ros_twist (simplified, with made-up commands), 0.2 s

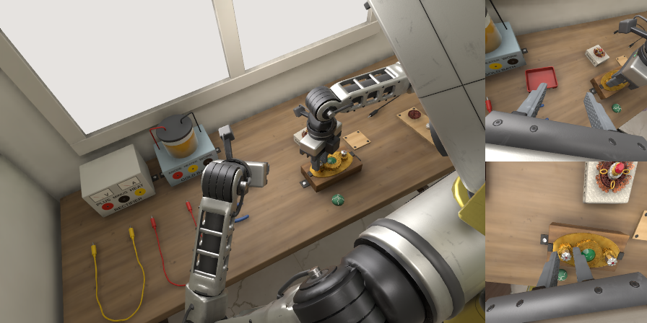R 403 -40 70, 0 0 -100, 27 -96 0, 25. L 425 152 173, 52 -46 -72, -66 -75 1, 66. Base. Camera 4 308 737, 61 -20 -77, -49 -86 -16

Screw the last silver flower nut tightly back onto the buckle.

right_twist: {linear: {x: 0.000, y: 0.000, z: -0.002}, angular: {x: 0.00, y: 0.00, z: 2.25}}
right_gripper: {position: 0.025}
left_twist: {linear: {x: 0.000, y: 0.000, z: 0.000}, angular: {x: 0.00, y: 0.00, z: 0.00}}
left_gripper: {position: 0.066}
cmd_vel: {linear: {x: 0.000, y: 0.000}, angular: {z: 0.00}}
